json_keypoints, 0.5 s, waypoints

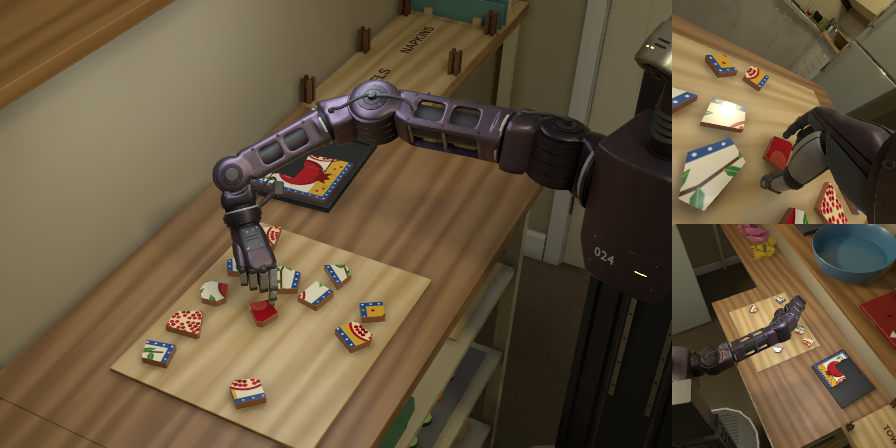R 412 -488 52, -3 1 -100, 40 92 0, 37, tips 13 5 105, 12 73 105, 6 36 63, -8 34 55, -18 33 50. Base. Camera 1232 468 1138, -57 -55 -60, -70 72 1
{"arm": {"points": [415.4, -488.5, 171.5, 400.8, -513.9, 51.6, 423.7, -461.2, 51.4], "thumb": [12.7, 4.8, 104.6], "index": [12.5, 73.4, 105.4], "middle": [5.6, 36.2, 62.7], "ring": [-7.9, 33.8, 55.0], "little": [-17.8, 32.7, 50.3]}, "base": [0.0, 0.0, 0.000]}

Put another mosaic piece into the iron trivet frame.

{"arm": {"points": [433.7, -474.2, 163.6, 425.3, -502.1, 43.7, 440.8, -446.9, 43.5], "thumb": [12.4, 4.4, 104.7], "index": [12.6, 73.0, 105.4], "middle": [5.6, 36.3, 62.0], "ring": [-7.9, 33.8, 54.4], "little": [-17.2, 32.7, 50.0]}, "base": [-0.1, 0.0, 0.000]}
